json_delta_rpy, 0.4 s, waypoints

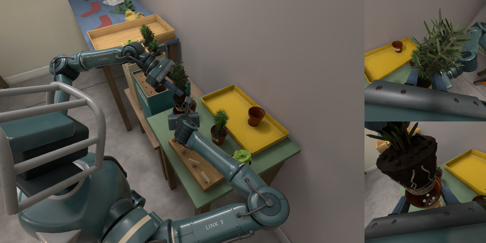R 481 16 154, 59 62 -51, 72 -69 -1, 66. L 480 8 288, 24 -81 -54, -96 -28 0, 28. Base. Camera 61 -384 770, 48 46 -75, 65 -76 -5

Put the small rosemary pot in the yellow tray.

{"right": {"position": {"x": 0.1, "y": 0.0, "z": 12.3}, "rotation": {"roll": 0.0, "pitch": 0.0, "yaw": -0.1}, "grip": 0.55}, "left": {"position": {"x": 58.3, "y": 68.7, "z": 4.2}, "rotation": {"roll": 0.0, "pitch": 0.0, "yaw": 3.4}, "grip": 0.23}, "base": {"forward": -0.2, "left": 0.1, "turn_left": 0.0}}
